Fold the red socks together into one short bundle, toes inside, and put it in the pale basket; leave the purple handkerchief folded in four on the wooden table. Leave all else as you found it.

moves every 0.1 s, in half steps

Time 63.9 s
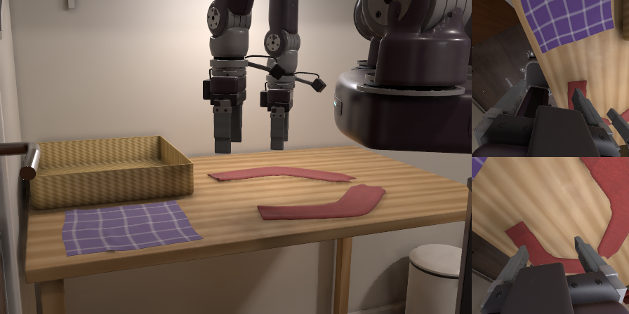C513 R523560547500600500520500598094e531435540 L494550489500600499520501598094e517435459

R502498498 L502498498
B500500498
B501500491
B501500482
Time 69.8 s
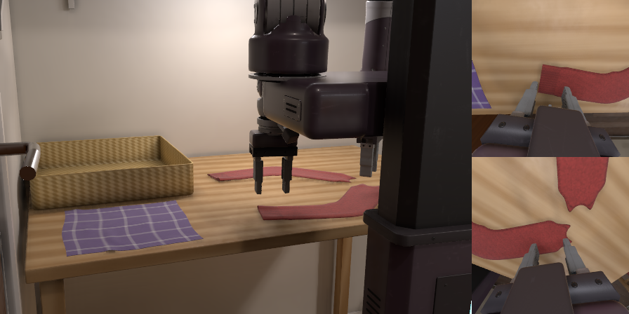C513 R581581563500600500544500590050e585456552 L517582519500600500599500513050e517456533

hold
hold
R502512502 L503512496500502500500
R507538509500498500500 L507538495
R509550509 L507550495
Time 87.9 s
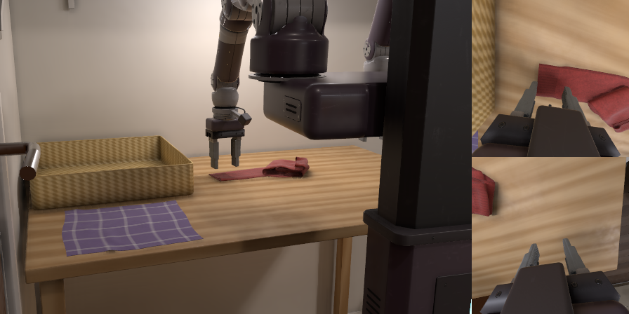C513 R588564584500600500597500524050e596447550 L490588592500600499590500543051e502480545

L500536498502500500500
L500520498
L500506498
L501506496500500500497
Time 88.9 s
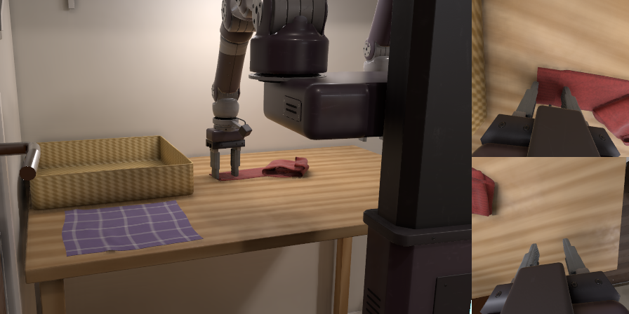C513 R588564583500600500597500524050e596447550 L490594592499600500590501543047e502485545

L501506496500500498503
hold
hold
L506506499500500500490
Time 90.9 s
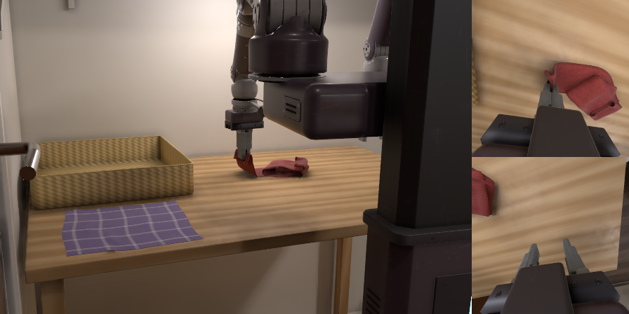C513 R588564584500600500597500524050e596447550 L505579598500600501591499541004e510476546

L583438526506506499500
L593460528510508499500
L599480530512508500500
L598506532510508497500
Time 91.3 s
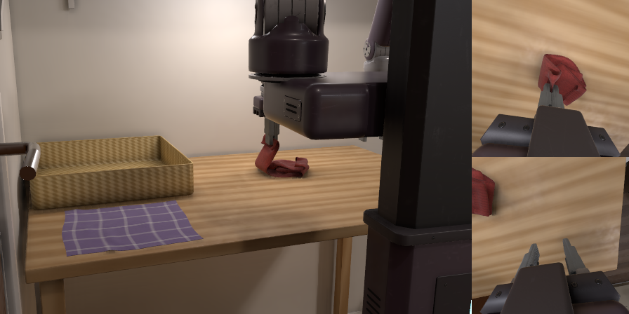C513 R588564584500600500597500524050e596447550 L525573604500600508593497535004e521471545

L595526530511506495500
L575542523509506495500
L550546515507504497510
L529542508504502499506
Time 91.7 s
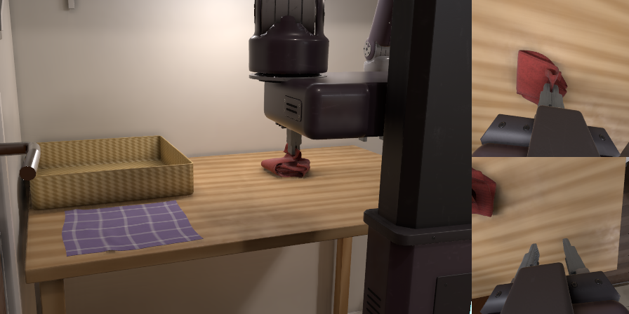C513 R588564584500600500597500524050e596447550 L539581609502599512595494532004e530481547

L514532502504500499529
L506518499502500498500
L500504498
hold
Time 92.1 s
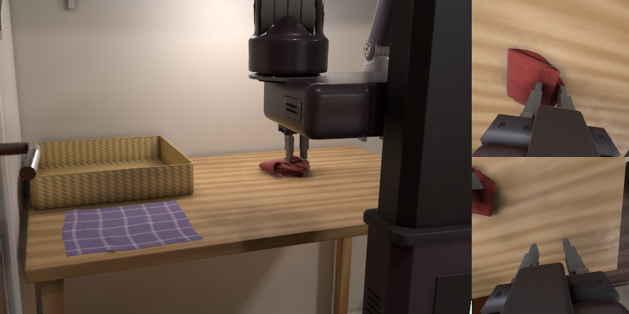C513 R588564584500600500597500524050e596447550 L541585610503599513595493532033e531486547

L496492497
L494470497
L489446494500502500508
L483442491500506502500
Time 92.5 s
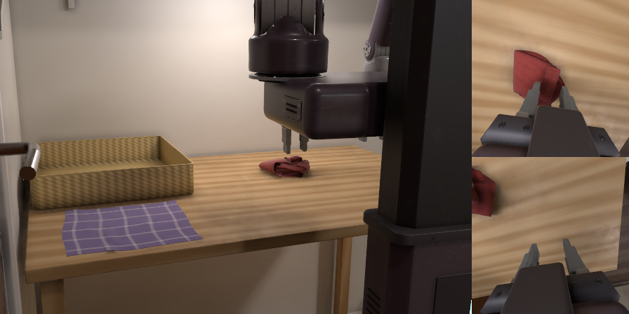C513 R588564584500600500597500524050e596447550 L539578609503599514595493531041e530480546

L477450491498512502527
L471472488495524503500
L467490487493536507526
L467502487493542507500
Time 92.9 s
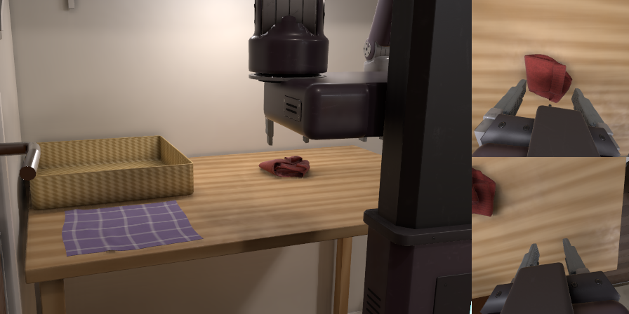C513 R588564584500600500597500524050e596447550 L533573607502600510599497511093e527474546

L469506488493540505500
L479504491495524503500
hold
hold
hold
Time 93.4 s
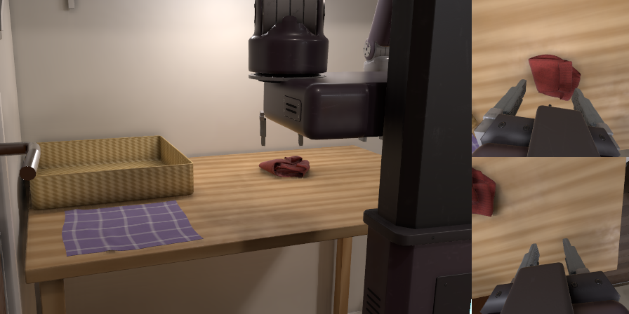C513 R588564584500600500597500524050e596447550 L530574606501600507600499496093e525475546

L505514497
L510540497500500502500
L515556496
L512558498
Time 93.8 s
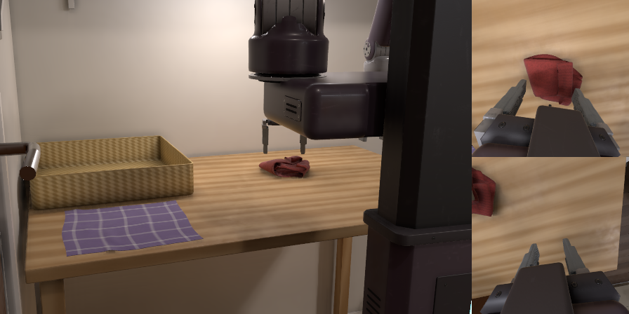C513 R588564584500600500597500524050e596447550 L532581606500600506600500496093e527482547

L508552497502500500500
L505542497
L502528498
L500516498
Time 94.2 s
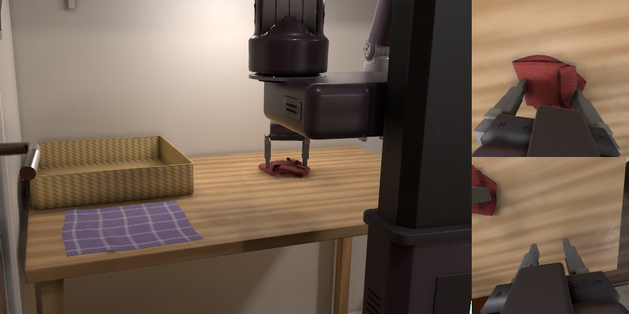C513 R588564584500600500597500524050e596447550 L533591606500600507600500496093e528490547

L498510498
L498508498
hold
hold
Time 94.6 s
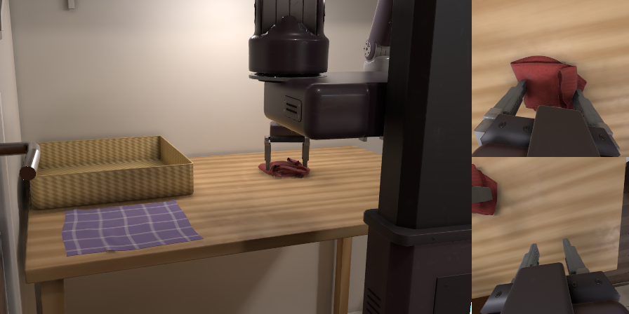C513 R588564583500600500597500524050e596447550 L533591606501600507600499496093e528492547

hold
L496504497500500502490
L494504497500500502490
L495504495500500502490
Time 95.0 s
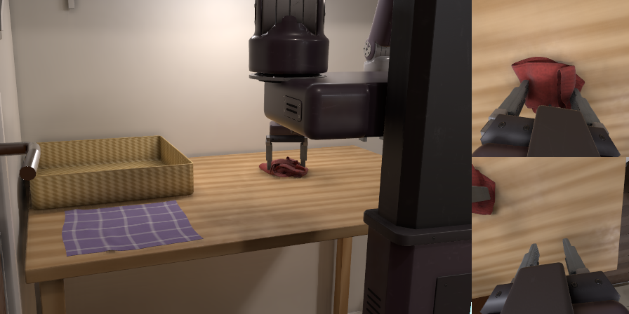C513 R588564584500600500597500524050e596447550 L533591606501600507600499495083e527492547

L493504495500500502490
L492504497500500502490
L492504497500500502490
L492504497500500502490
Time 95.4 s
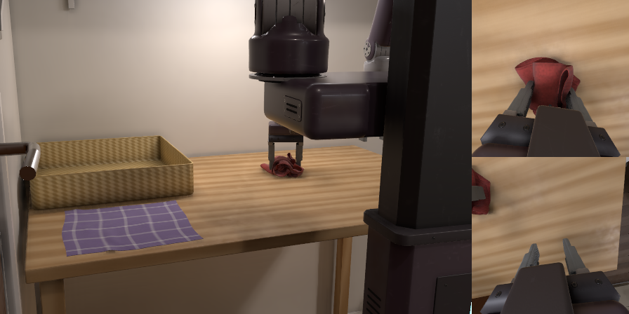C513 R588564584500600500597500524050e596447550 L532591606501600507600500495058e527492547

L493504495500500500490
L495506495500500500490
L495504495500500502490
L495504495500500502490
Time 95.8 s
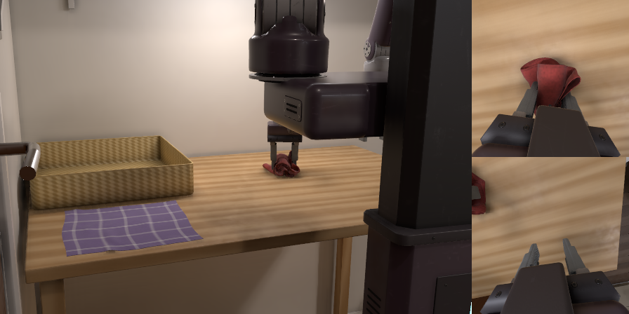C513 R588564584500600500597500524050e596447550 L531591606501600507600499495040e526491547

L497506495500500502490
L497506495500500502490
L497506495500500502490
L497506495500500500490
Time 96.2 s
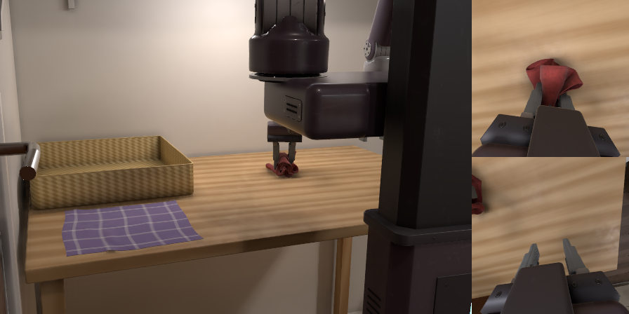C513 R588564583500600500597500524050e596447550 L531591606500600507600500495027e526491547

L497506495500500500490
L497504495500500502490
L497490493500500502490
L497472493500500500490
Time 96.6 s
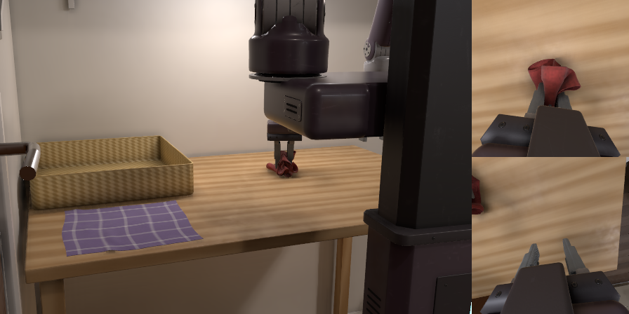C513 R588564584500600500597500524050e596447550 L531590606500600507600500495023e526490547

L493446491500500500490
L491420491502498500490
L487408490504492501500
L481408491504486499500
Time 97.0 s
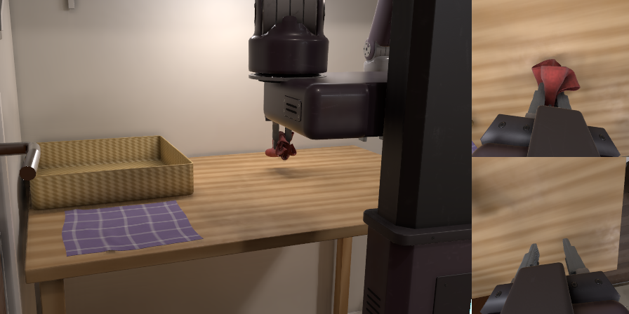C513 R588564584500600500597500524050e596447550 L529574604500600509600500499022e526474546

L475412490505480497500
L471416492507478497500
L475432492504482499500
L483452493502486498500
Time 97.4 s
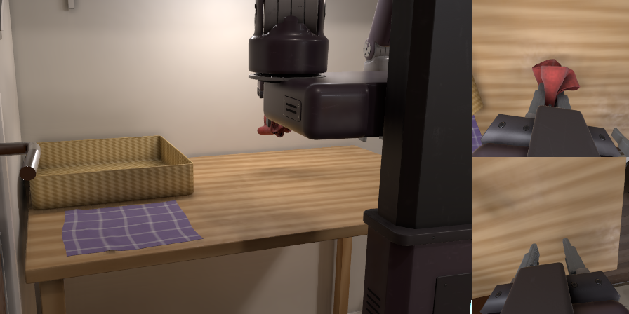C513 R588564584500600500597500524050e596447550 L524559603500599513599498512022e522459541

L490472497
hold
L500496500502498500500
hold
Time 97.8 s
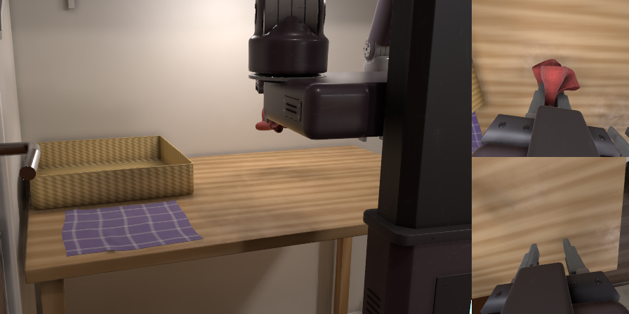C513 R588564584500600500597500524050e596447550 L523557603500599514599498515022e522457540

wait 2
L498498498
hold
L496498497
hold
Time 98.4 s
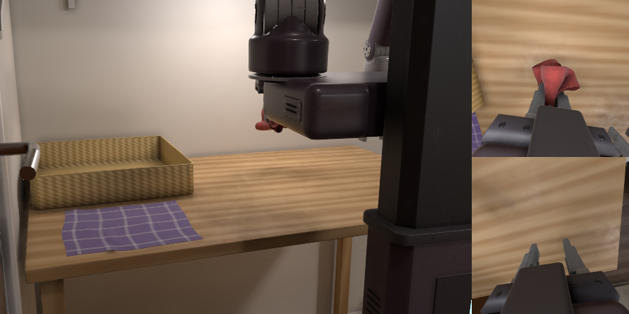C513 R588564584500600500597500524050e596447550 L523556603500599514599498515022e522456540

hold
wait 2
B499503500
B496515499
B492530498
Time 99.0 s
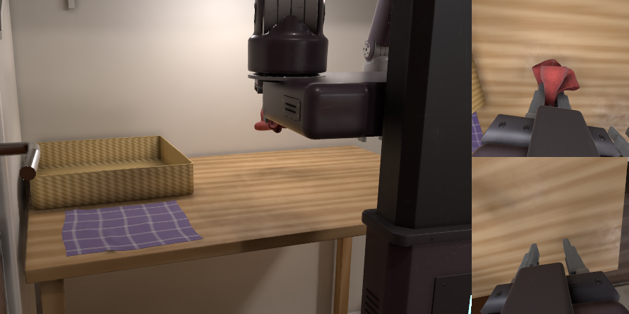C513 R587565583499600500597501524050e594447549 L522557602499599514599499514022e519456538

B489542498
L489496492 B487547498
B488543498
B492532498
